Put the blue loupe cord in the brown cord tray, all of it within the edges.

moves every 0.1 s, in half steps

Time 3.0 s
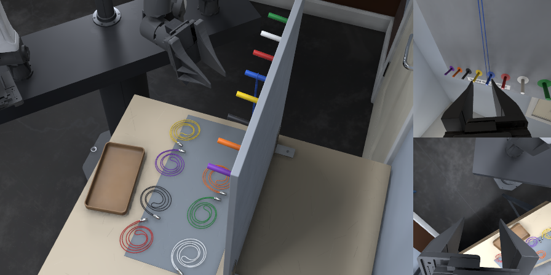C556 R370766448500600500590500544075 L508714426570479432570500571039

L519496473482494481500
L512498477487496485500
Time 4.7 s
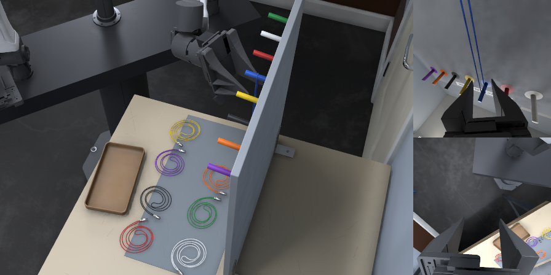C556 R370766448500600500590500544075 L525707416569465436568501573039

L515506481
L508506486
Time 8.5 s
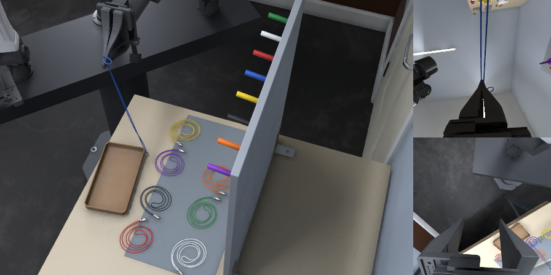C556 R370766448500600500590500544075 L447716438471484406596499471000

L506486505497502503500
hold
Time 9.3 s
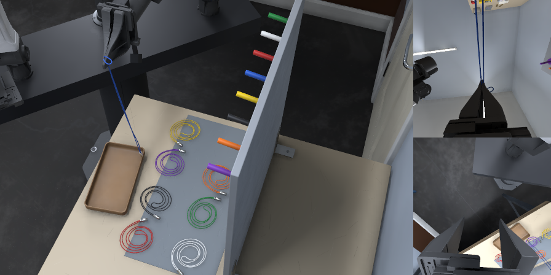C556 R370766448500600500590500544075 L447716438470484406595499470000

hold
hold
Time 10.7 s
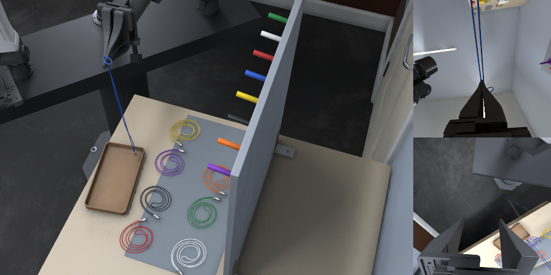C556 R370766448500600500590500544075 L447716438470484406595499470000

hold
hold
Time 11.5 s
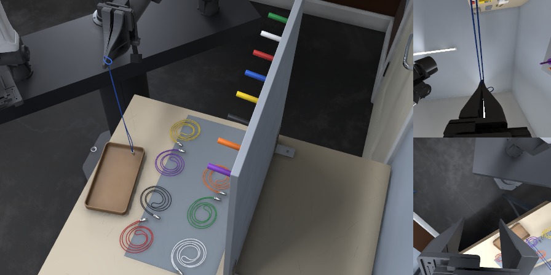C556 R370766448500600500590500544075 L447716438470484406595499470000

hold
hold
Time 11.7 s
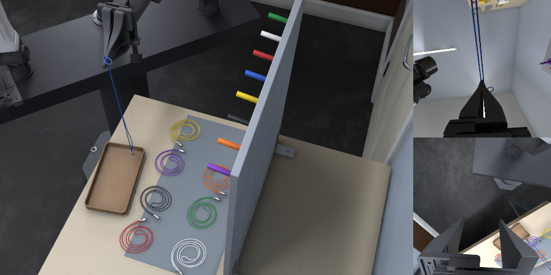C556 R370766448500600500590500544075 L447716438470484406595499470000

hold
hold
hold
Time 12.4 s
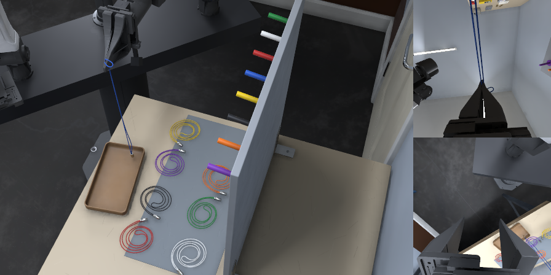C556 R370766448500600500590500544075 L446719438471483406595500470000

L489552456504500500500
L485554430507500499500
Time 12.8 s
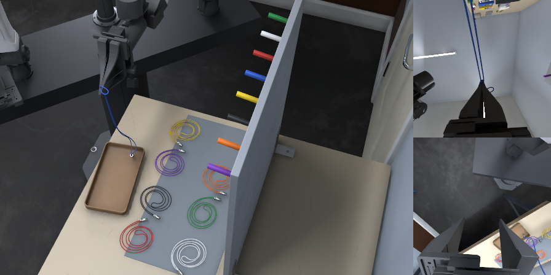C556 R370766448500600500590500544075 L444727427470486405595500470000

L486518399504500500500
L484514399
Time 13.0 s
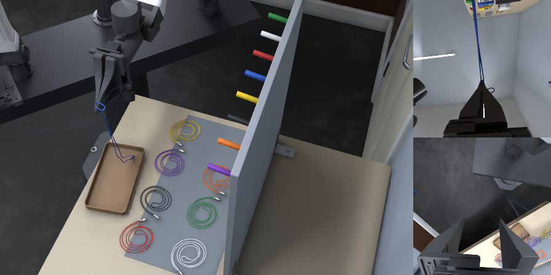C556 R370766448500600500590500544075 L442728414471487405596500470000

L482516400504500500500
L479530405507500499500
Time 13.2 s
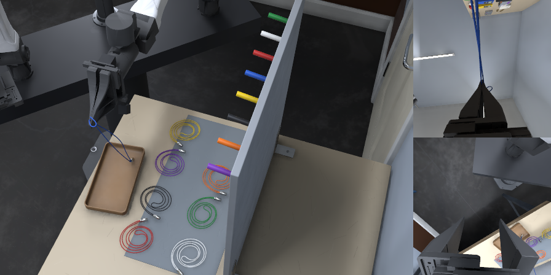C556 R370766448500600500590500544075 L441728405471487405596500470000

L485562436515500496500
L492594474523500493500
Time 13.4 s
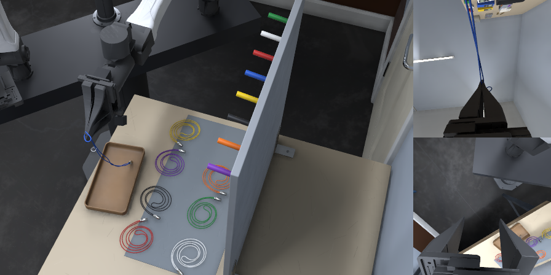C556 R370766448500600500590500544075 L439733400470491405596500470000

L499608508530500492500
L502604529531500490500
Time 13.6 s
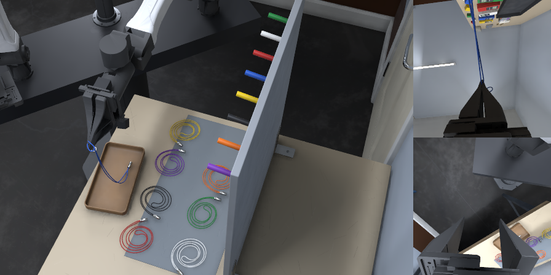C556 R370766448500600500590500544075 L438742401470500405595500470000

L496606549536500488500
L485586557534498489500
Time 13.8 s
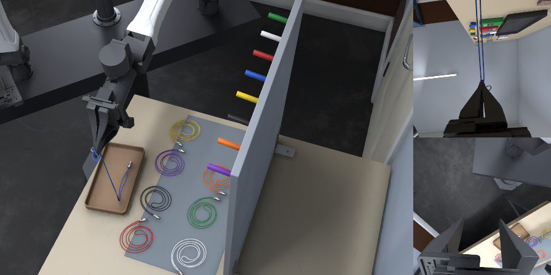C556 R370766448500600500590500544075 L438751404470510405595500470000

L473566560528498491500
L467550558525500494500
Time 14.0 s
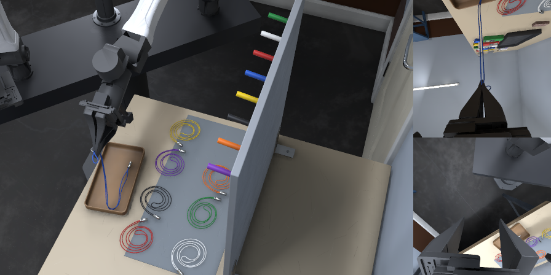C556 R370766448500600500590500544075 L436761410472523407596499471000

L473546560524500495500
L481550566525500494500
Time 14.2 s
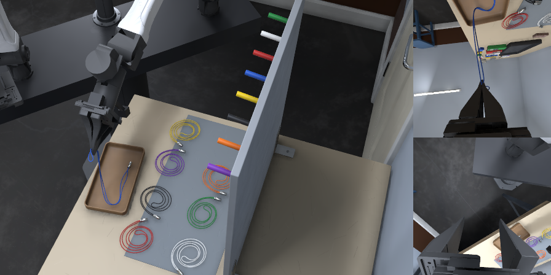C556 R370766448500600500590500544075 L432769417472533410595500470000

L494556572526498492500
L506560575526498492500
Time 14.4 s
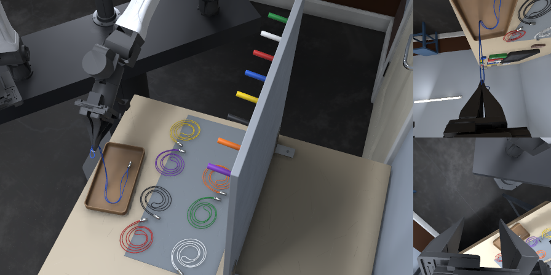C556 R370766448500600500590500544075 L432775423473542413595500470000

L518564572526498492500
L526566564526498492500
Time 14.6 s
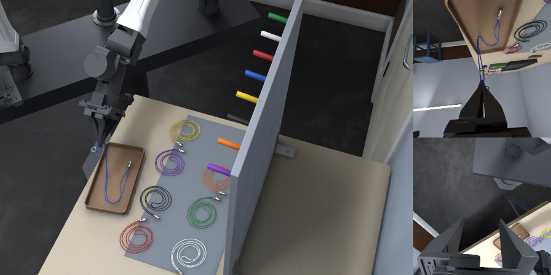C556 R370766448500600500590500544075 L434783430474550417596500471000

L535568553526498492500
L538570541528500491500
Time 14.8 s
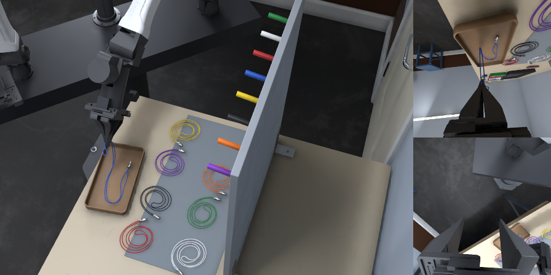C556 R370766448500600500590500544075 L436789433476557421596500471000

L535572516530500492500
L529576489530498492500
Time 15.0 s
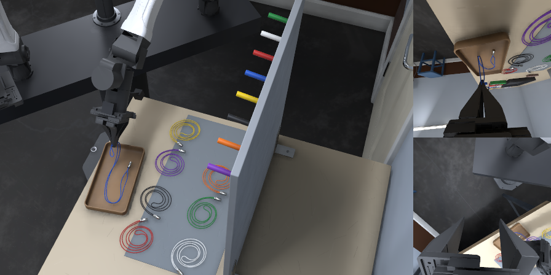C556 R370766448500600500590500544075 L439796436478566428595500470000

L517580468527498493500
L506574463524498491500
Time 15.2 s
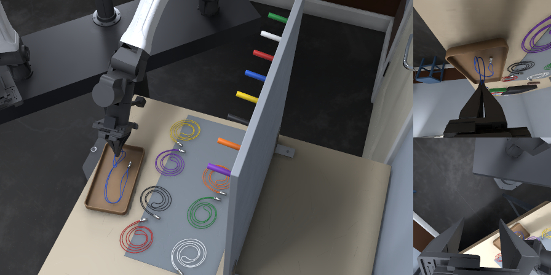C556 R370766448500600500590500544075 L440802432480572433596500471000

L500558465520500494500
L500544471516500494500
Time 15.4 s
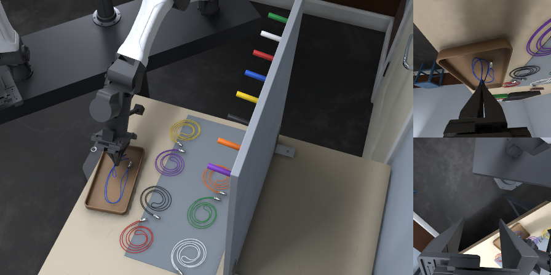C556 R370766448500600500590500544075 L440807428481576438596500471000

L502532481512500497500
L503526488508500497500
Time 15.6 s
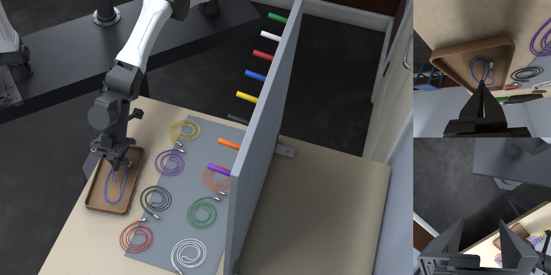C556 R370766448500600500590500544075 L440808426481577439596500471000

L504520495
hold
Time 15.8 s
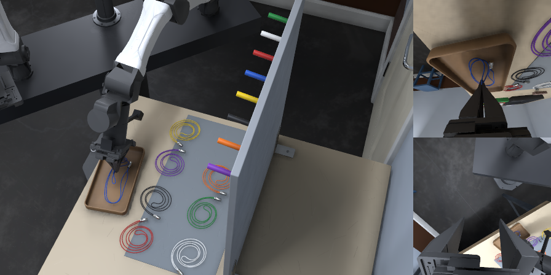C556 R370766448500600500590500544075 L440809426482578440596500471000

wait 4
L500500500500500500500
hold
hold
hold
L502502501500500500538
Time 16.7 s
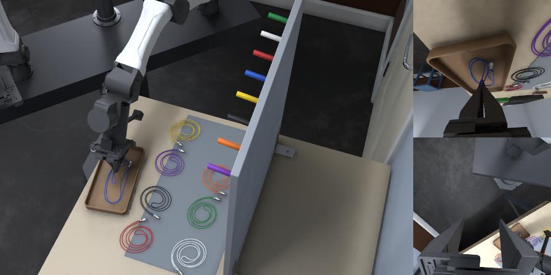C556 R370766448500600500590500544075 L439809426482578440596500471000

hold
hold
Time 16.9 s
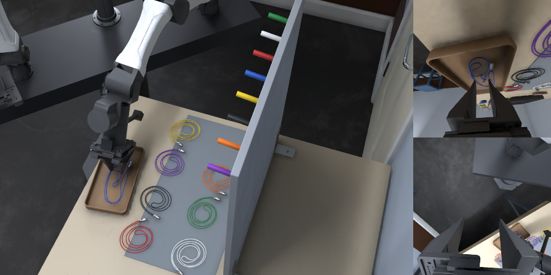C556 R370766448500600500590500544075 L440809426482578440596500471027

hold
hold
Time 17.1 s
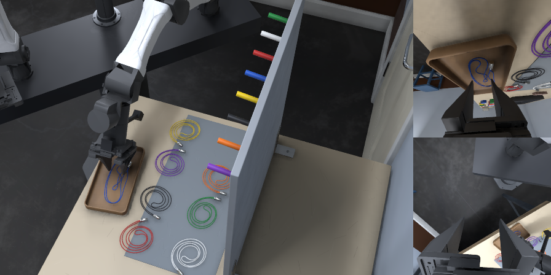C556 R370766448500600500590500544075 L440809426482578440596500471038

hold
hold
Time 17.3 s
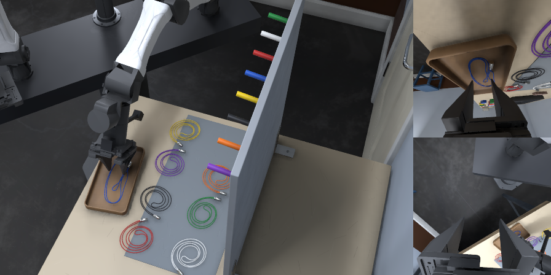C556 R370766448500600500590500544075 L440809426482578440596500471038

L503496499503500499500
L506486501
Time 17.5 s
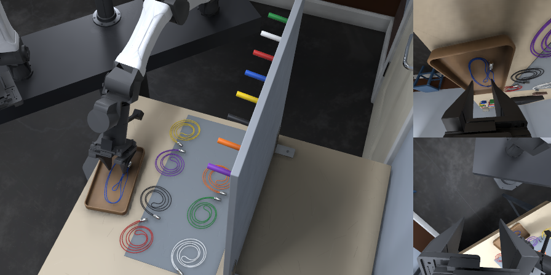C556 R370766448500600500590500544075 L440808426482578441596500471038

L505464502
L508444510
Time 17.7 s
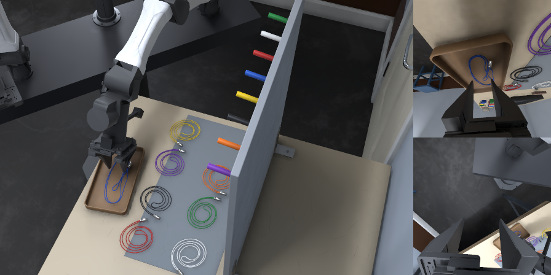C556 R370766448500600500590500544075 L440807427482579441596500471038

L510416522500500500500
L512394527
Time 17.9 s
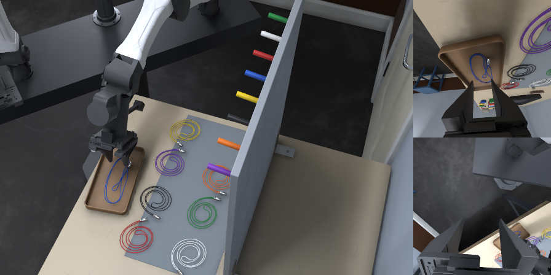C556 R370766448500600500590500544075 L441801430483580443596500471038

L518388532
L519402537
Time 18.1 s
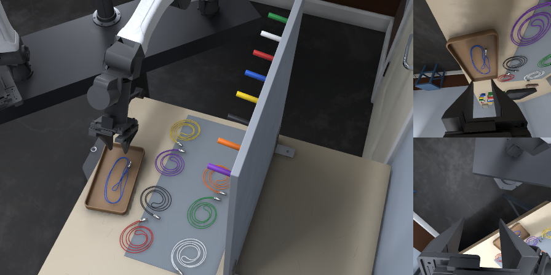C556 R370766448500600500590500544075 L443790432482579441596500471038

L515426540
L510452535
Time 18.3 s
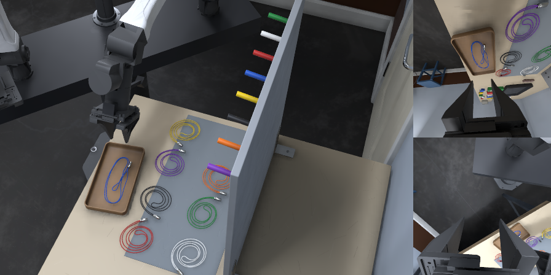C556 R370766448500600500590500544075 L444784436482578440596500471038

L510470526
L507478519
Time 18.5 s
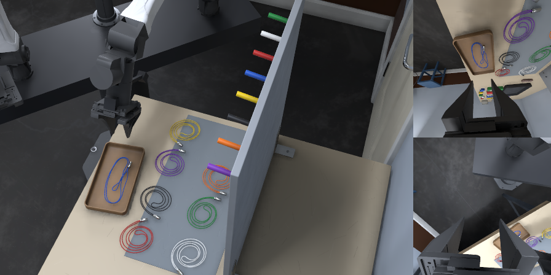C556 R370766448500600500590500544075 L445783437482579441596500471038

L503482512
hold
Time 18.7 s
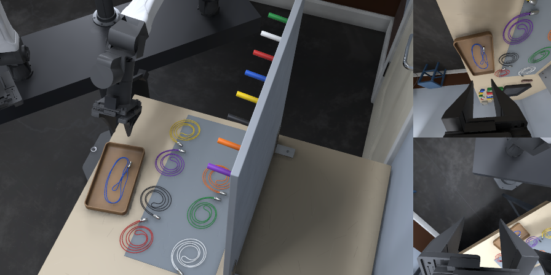C556 R370766448500600500590500544075 L445782438482579441596500471038

hold
hold
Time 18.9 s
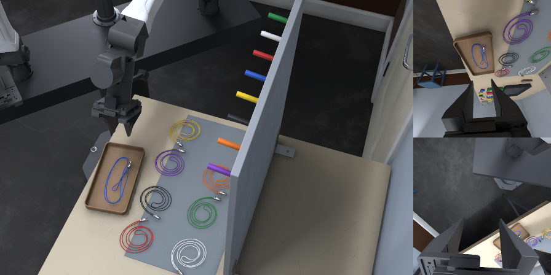C556 R370766448500600500590500544075 L445782438482579441596500471038

hold
hold
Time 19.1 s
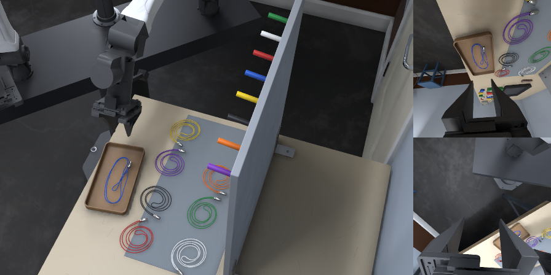C556 R370766448500600500590500544075 L445782438482579441596500471038

hold
hold
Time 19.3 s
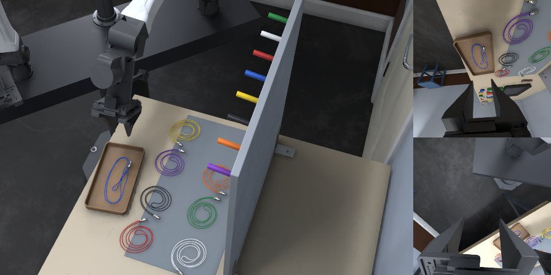C556 R370766448500600500590500544075 L445782438482579441596500471038

done
